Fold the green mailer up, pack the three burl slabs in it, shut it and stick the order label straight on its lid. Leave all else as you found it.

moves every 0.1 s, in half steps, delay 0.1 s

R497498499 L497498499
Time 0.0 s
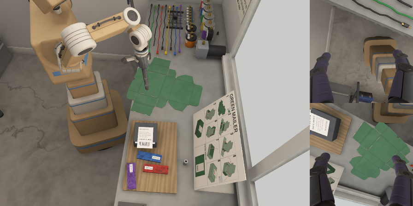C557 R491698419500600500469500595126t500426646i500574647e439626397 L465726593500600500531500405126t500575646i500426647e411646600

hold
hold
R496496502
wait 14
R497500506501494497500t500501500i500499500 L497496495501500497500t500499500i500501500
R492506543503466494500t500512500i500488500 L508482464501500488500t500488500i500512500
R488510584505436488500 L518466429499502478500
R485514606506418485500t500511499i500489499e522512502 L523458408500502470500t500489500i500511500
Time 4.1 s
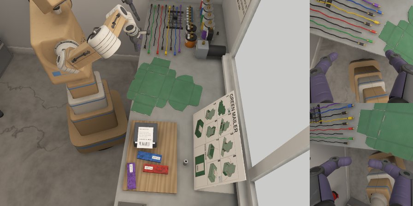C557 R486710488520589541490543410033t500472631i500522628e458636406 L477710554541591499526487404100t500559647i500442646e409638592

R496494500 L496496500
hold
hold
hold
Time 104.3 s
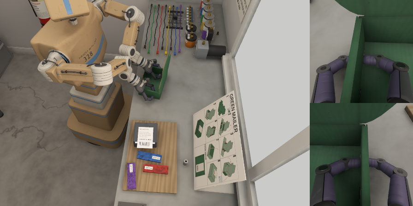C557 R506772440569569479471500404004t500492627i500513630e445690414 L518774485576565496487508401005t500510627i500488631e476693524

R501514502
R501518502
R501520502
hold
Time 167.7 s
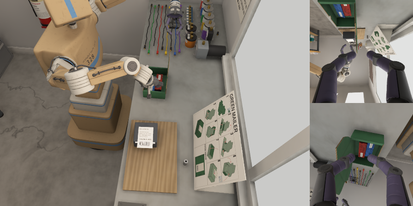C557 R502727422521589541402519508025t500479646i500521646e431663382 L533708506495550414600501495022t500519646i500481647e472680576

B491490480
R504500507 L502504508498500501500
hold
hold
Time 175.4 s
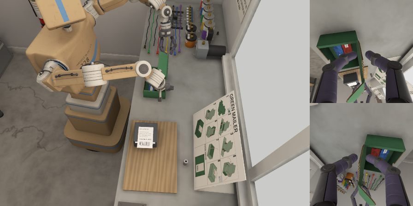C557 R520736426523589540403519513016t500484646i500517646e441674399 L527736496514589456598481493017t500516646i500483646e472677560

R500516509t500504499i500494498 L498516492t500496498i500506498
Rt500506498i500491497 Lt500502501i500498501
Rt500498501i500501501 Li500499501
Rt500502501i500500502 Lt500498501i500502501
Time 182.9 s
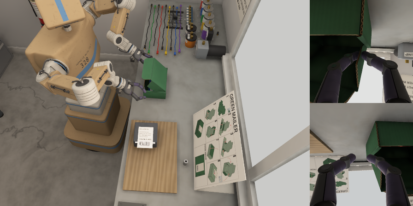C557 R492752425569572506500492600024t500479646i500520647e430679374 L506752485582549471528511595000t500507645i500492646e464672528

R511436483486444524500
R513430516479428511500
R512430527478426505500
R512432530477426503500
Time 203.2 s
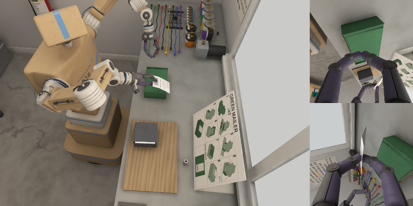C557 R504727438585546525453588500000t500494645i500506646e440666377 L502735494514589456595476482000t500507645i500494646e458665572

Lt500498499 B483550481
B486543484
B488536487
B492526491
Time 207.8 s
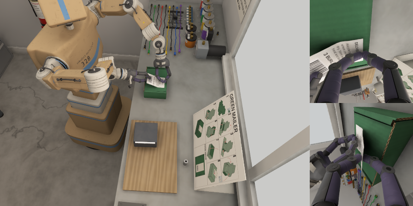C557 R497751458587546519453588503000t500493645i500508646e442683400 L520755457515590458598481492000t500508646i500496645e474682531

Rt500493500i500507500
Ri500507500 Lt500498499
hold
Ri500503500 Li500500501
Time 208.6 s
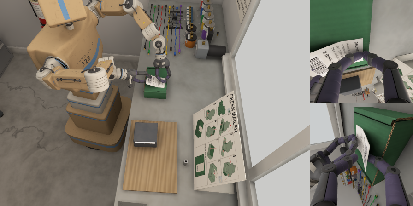C557 R497751458587546519453588503016t500485646i500517647e442683401 L520755457514590458598481492000t500509646i500496644e474682531

hold
Ri500498499
R493496504i500498499 Li500499501
R493496504i500497499 Lt500498499
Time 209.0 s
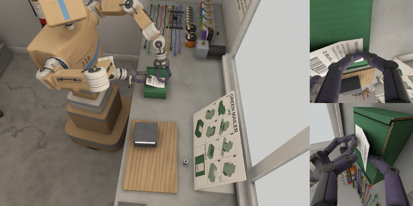C557 R497751458587546519453588503015t500485646i500517647e443683401 L520755457514590458598481492000t500509645i500496644e474682531

R493496504
R492496502
R492496502i500497499 Lt500499499
Ri500497498 Li500499501
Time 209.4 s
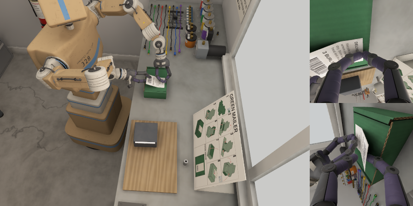C557 R496751458587546519453588503014t500485646i500516647e443683401 L520755457514590458598481492000t500509645i500496644e474682531

R493496504
R491496505i500497498
hold
R490496503
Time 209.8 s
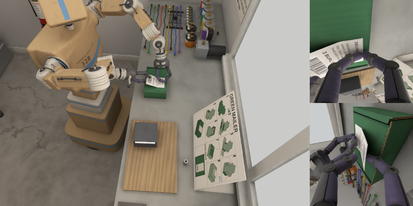C557 R495751458587546519453588503012t500485646i500513646e443682402 L520755457514590458598481492000t500509645i500496644e474682531

Ri500500501
Ri500501501
R496498502
hold
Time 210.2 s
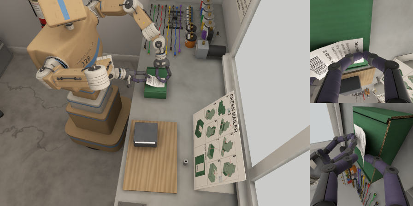C557 R495751458587546519453588503012t500485646i500513646e443682403 L520755457514590458598481492000t500509645i500496644e474682531

hold
hold
R478496496501500511500
R460496490502500524500t500506499i500495500
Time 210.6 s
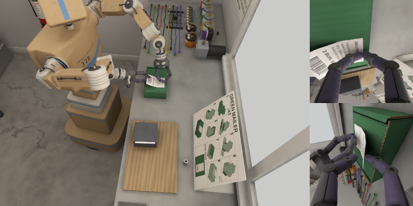C557 R495751458587546519452588504012t500485646i500513646e443682403 L520755457514590458598481492000t500509645i500496644e474682531

R455508488501500527500
R460528494501500522500t500505500
R472548499501500515500t500504500i500495500
R483558502500500509500t500504500i500495500
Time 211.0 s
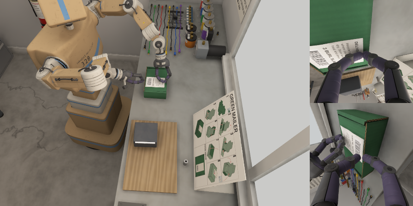C557 R486755456578560520438579505001t500491646i500509646e440679399 L520755457514590458598481492000t500509645i500496644e474682531

R496548502500500504500t500501500i500499500 L491504505
R505530502t500504498i500494497 L482504505
R510510501t500508497i500489495 L475504504
R507500501t500509496i500487494 L471504505t500496499i500499501e498490505
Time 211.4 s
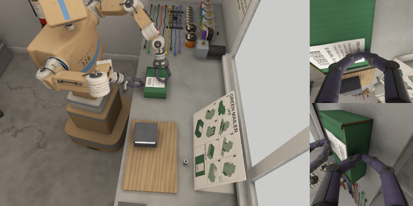C557 R486764456576562520436577505000t500493646i500506646e443687398 L519756457515590458598480493000t500510645i500497643e474682532

R505496502t500503499i500495498 L471504505t500493497i500504498
R505498502i500496498 L470504503t500488495i500506497
Rt500501500e497500495 L468504504i500507497
Rt500502499i500490496 L464504501t500482494
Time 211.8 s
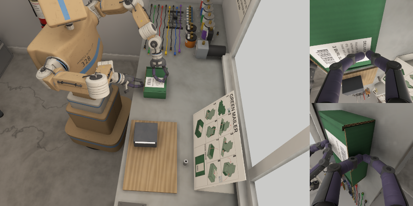C557 R487764456576562521436576505000t500498644i500510647e443688396 L515756458516589458598479494000t500518648i500502641e474678535

Rt500503498i500485493 L462504500
R505496502t500501498 L459506500t500478493i500502500
Ri500485494 L457506500
Rt500499500i500486494 L456506499
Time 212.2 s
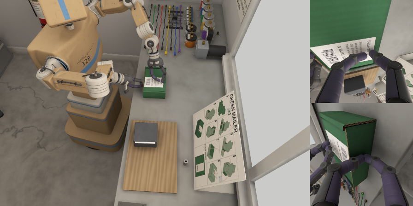C557 R487764455576562521436576505000t500501641i500510647e442688397 L511756459518589458597478494005t500526651i500505641e474677537

L453506498t500472491i500501500
Rt500495503i500488495 L453506498t500470490i500501500
Rt500493504i500490496 L451508497t500466490i500501500
Rt500494505i500489496 L451508497i500501500
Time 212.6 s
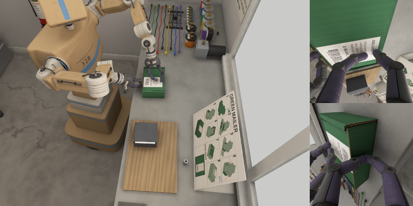C557 R487764455575562521436576505000t500503638i500511647e442687397 L508756459519589458597477495012t500534652i500506641e474676538

L448508496
Ri500488496 L445508495
Ri500487496 L443510495
L444510494
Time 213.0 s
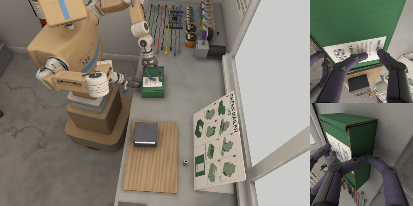C557 R486764455575562521436576504000t500504638i500513647e442687397 L504756460520589458597476496022t500545652i500506641e474675539

Rt500493505 L451510494
Ri500486495 L458510493t500449489
Rt500494505i500485495 L459510492501508511500
hold
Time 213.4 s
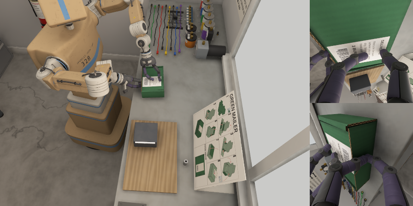C557 R486764455576562521436577504000t500505638i500513648e442687397 L502756460520589458597476497026t500549652i500506641e474675540

L462510493
hold
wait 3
R496488488500502513500 L463480495t500451491i500497502
R479474470502502524500t500493505i500485495 L462452502t500448490i500499501
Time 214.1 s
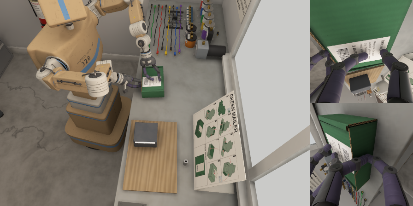C557 R486764455575563521435576505000t500505639i500513648e441686396 L502755460520589458597477496022t500545652i500506641e474674540

R470454448502500529500t500491504i500493497 L490436537499506503500t500491496i500483505
R475436432501498527500t500484503i500505498 L500446571500508500500t500508499i500482503
R484426424502498524500t500479503i500512498 L504460596500510500500t500509499i500483503
R489426420501500522500t500483501i500514500 L503470603500510500500t500512499i500483501e492480595
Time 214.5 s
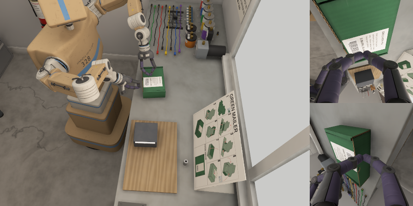C557 R482756445564574521424564506000t500493645i500509647e432679383 L498746466515589458597479491003t500512647i500493645e473669548

R493424415501500522500 L505474606501510497500t500507499i500489501
R493426420502500520500e425478454 L505474606501512497500
R494452451500500513500 L505474606501512497500t500501500
R497480481 L505474606501510497500i500499500
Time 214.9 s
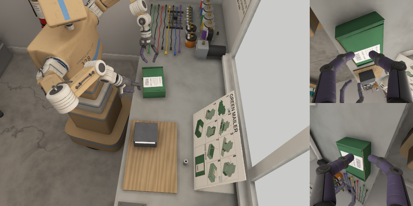C557 R480741428552582523415552506029t500476646i500522646e414674369 L499740487514589456596477484029t500524646i500478646e470665570

R499496498 L507474610501510497500
L504476600500510500500
L500484564
L499494523
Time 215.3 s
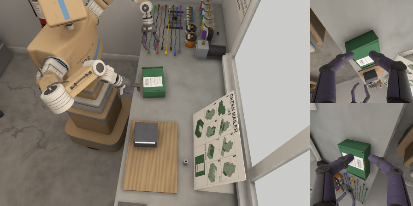C557 R479739426550584522413550506030t500476646i500523647e412673368 L501735509512588455594476477030t500524646i500477646e464666589

hold
L499498498502500499500
hold
hold
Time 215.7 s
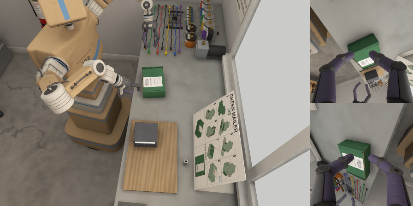C557 R479739426550584522413550506030t500476646i500523647e412672368 L501735512511589455594476476030t500524646i500477646e463667591

hold
hold
hold
hold
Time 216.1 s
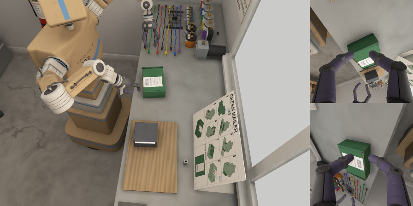C557 R479739426550584522413550506030t500476646i500523647e412672368 L501735512512589455594476476030t500524646i500477646e463667591

hold
hold
hold
hold
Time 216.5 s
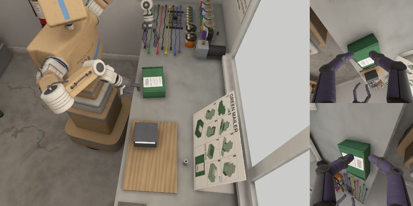C557 R479739426550584522413550506030t500476646i500523647e412672368 L501735512512589455594476476030t500524646i500477646e463667591

done
